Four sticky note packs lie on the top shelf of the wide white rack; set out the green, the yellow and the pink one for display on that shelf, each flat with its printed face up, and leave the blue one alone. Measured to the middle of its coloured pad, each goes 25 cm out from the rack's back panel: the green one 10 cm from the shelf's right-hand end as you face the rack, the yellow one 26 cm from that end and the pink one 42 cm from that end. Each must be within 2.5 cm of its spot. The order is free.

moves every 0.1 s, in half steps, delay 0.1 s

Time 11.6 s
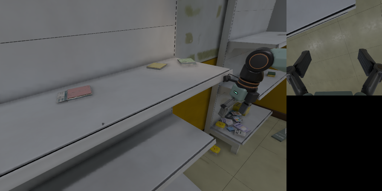C528 R588597370486599507595511530096e652526315

hold
R501490502
R502476503
R505452504501502502500
R506426505502504503500
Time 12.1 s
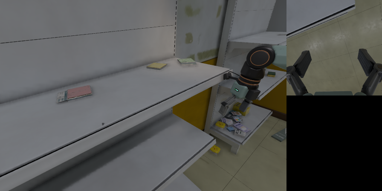C528 R588593371486599507595511530096e652526315

R510402507505506504500
R511388511508508504500
R511380511508508504500
R511376514508508504500
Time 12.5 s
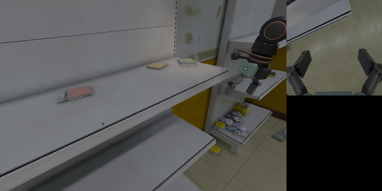C528 R591571373483598513596513526096e654525312

R502384526508510504500
R489390544510510503500
R470414569511510501500
R452442592513510500500
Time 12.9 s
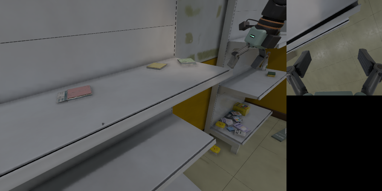C528 R590547379481596521597515521096e650526316

R439472605512510499500
R432490608512512499500
R430498609514512499500
R430502609514510499500
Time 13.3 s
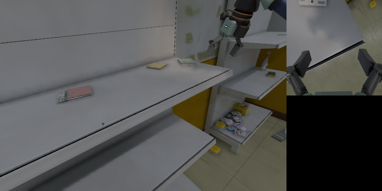C528 R577542401484594530598512514096e634525333

R430502609514510499500
R432502608513510497500
R436500600510508497500
R441500591510506497500
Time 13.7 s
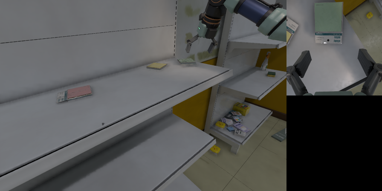C528 R563542424489592539599509507096e620519348

R455500570509504498500
R470500546506502501500
R484500525
hold
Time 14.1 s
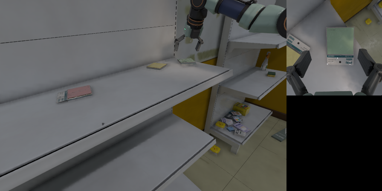C528 R554542438491590543600507505096e610511359

R498502501
hold
R500500500
R504504502502500499500
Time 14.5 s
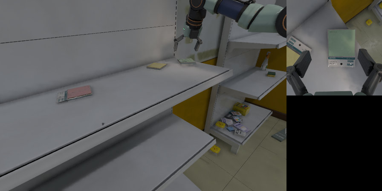C528 R554543438491590543600508505096e610511359

R505514506500500497500
R511528514498502494500
R515542523500502490500
R515548523500502490500
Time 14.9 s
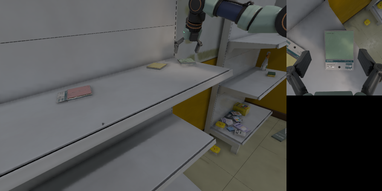C528 R556547441494590543600504504096e610510360

R510542520500502493500
R505534516
R501524512
R500514507
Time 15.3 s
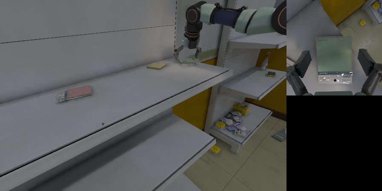C528 R558556445499591542600500503096e609508362

R500504503
hold
hold
R500500500500500500474
hold
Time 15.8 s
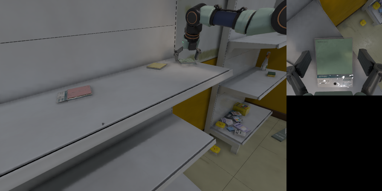C528 R558557445499590543600500503096e609508363

hold
hold
hold
hold
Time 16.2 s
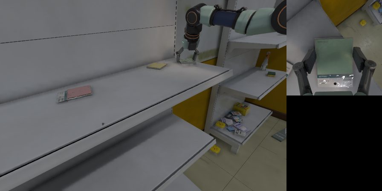C528 R558557445499590543600500503077e609508363

hold
R500492500500500500490
R500480497
R501472494
R501474489
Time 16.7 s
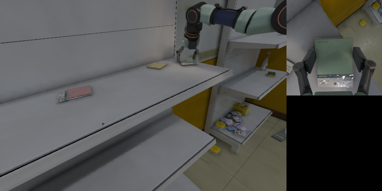C528 R558555445499590543600500503077e609508363

R501480489
hold
hold
R500500500
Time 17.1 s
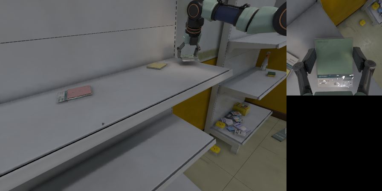C528 R558551443499590543600500503077e609509362

R501500489500496500500
R506500475500492500500
R510500454500486500500
R511498439500480500500
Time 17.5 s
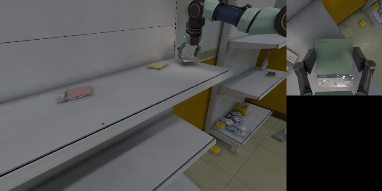C528 R559551441498590543600500506077e611511360

R514500426499474498500
R515502421499468498500
R515506418500466500500
R515510421498470501500
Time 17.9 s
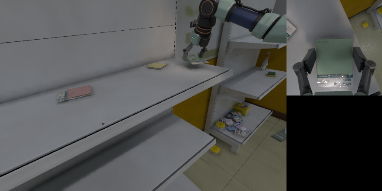C528 R561550426490590542597500524077e619518349

R512518433497478500500
R507526454499486498500
R505526476
R503522490
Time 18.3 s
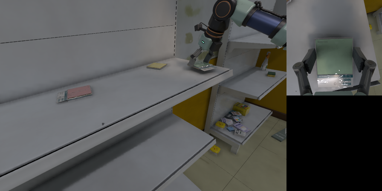C528 R564554412483591539591500540077e627523339

R500512497
hold
hold
R498500501
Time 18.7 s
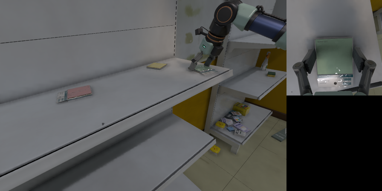C528 R564557410483591539591500541077e628524337

R498500501500498500519
hold
hold
hold
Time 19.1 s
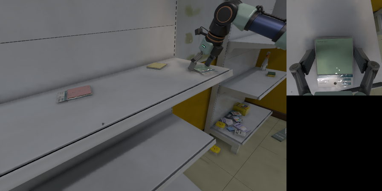C528 R564557411483591539591500542089e628524337

hold
hold
R500498500
R502488499
R502476499500504500500
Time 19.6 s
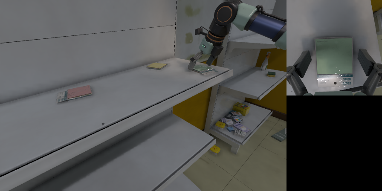C528 R564556410483591539591500542096e628524337

R500468503498514501500
R496466511498528501500
R493470520497544502500
R492480526495552504500
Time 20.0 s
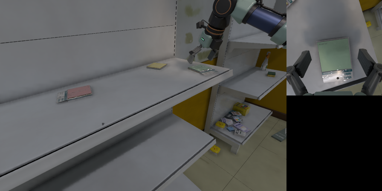C528 R564550412487591540596501528096e625523339

R490488530497556502500
R490492530497558502500
R489496529498560504500
R491498527498556504500
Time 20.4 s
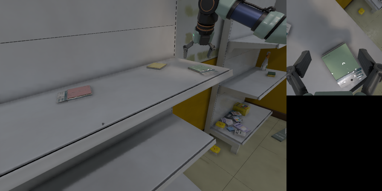C528 R562547418502592540599504486096e616518346

R489500529498550504500
R491500527498542504500
R493502520500530503500
R494500515501518502500
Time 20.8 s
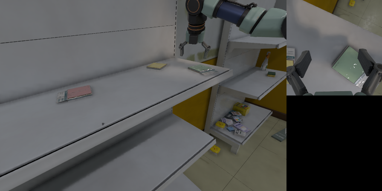C528 R560547424513592536588506452096e609513353

R498500507500508500500
hold
hold
hold
B502503500
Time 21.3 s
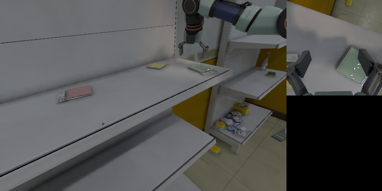C528 R559547425515592535585506447096e606511356

B508512500
B516524500
B524536500
B529544500
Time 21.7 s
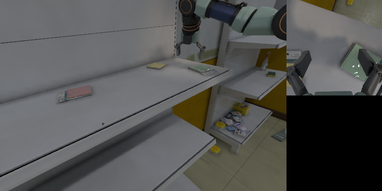C528 R554548425515592535585506447096e601511355

B532548500
B534549500
B531545500
B527540500
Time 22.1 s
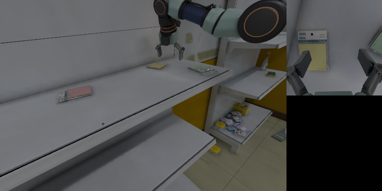C528 R530547424515592535585506447096e577511354

B520530500
B511517500
hold
hold
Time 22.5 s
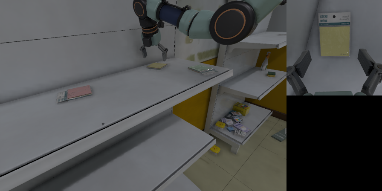C528 R513547423515592535585506447096e561511353

hold
hold
hold
R502510506500500497500
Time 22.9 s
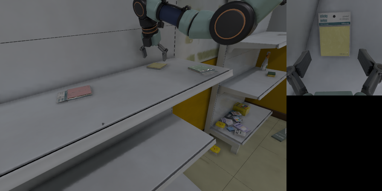C528 R514548423515592535585506447096e561511353

R506520511500502493500
R509530515498502491500
R509534518498502491500
R509530515
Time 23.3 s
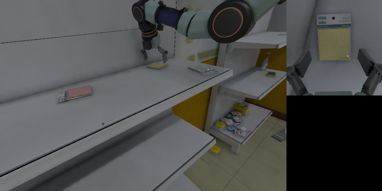C528 R515552425519592534584502447096e560510355

R507522510
R502512503
hold
hold
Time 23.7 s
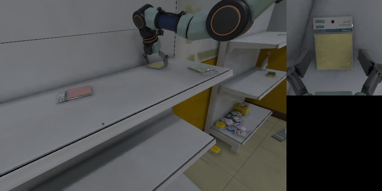C528 R516557428522592534584500446096e560509356

R500500500
R500500500500500500474
hold
hold
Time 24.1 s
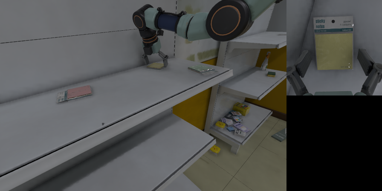C528 R516557428522592534584500446091e560509356

hold
hold
hold
R500498500
R502488499500500500490
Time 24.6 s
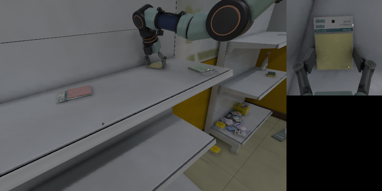C528 R516557428522592534584500446077e560509356

R502476496
R504472492
R504476489
R504486492
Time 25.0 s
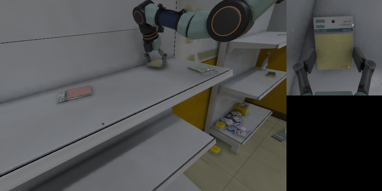C528 R516552427521592534584501446077e560509356

hold
hold
hold
R504498492500494500500
